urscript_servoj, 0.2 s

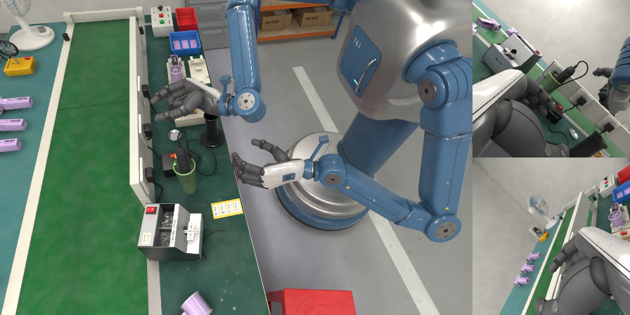R joints 104 0 -114 90 -143 105 25, 866 85 260, 96 14 -23, 13 -99 -9, 36, tips 21 27 176, 21 106 178, 9 62 105, -14 57 94, -30 55 85. L joints -14 34 -3 138 19 -35 98, 613 195 123, 53 -83 -18, -84 -54 -1, 70, tips 21 -21 176, 30 -112 178, 5 -112 178, -18 -112 173, -39 -115 155. Torso joints 228. Camera 782 687 848, -15 -54 -83, -98 22 3
servoj([1.8092, 0.0051, -1.9855, 1.5722, -2.4899, 1.8368, 0.4390]) # right
rq_move(188) # right
set_thumb([0.021, 0.027, 0.176]) # right
set_index([0.021, 0.106, 0.178]) # right
set_middle([0.009, 0.062, 0.105]) # right
set_ring([-0.014, 0.057, 0.094]) # right
set_little([-0.030, 0.055, 0.085]) # right
servoj([-0.2383, 0.5881, -0.0500, 2.4171, 0.3330, -0.6031, 1.7097]) # left
rq_move(124) # left
set_thumb([0.021, -0.021, 0.176]) # left
set_index([0.030, -0.112, 0.178]) # left
set_middle([0.005, -0.112, 0.178]) # left
set_ring([-0.018, -0.112, 0.173]) # left
set_little([-0.039, -0.115, 0.155]) # left
set_torso([0.228])

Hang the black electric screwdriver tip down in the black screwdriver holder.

servoj([1.8824, 0.0247, -1.9627, 1.6844, -2.3658, 1.8166, 0.3905]) # right
rq_move(173) # right
set_thumb([0.021, 0.021, 0.176]) # right
set_index([0.021, 0.111, 0.178]) # right
set_ring([-0.014, 0.058, 0.094]) # right
set_little([-0.030, 0.055, 0.084]) # right
servoj([-0.1289, 0.4849, -0.1651, 2.3794, 0.2424, -0.6735, 1.6991]) # left
rq_move(125) # left
set_thumb([0.021, -0.022, 0.176]) # left
set_ring([-0.018, -0.113, 0.173]) # left
set_little([-0.039, -0.116, 0.155]) # left
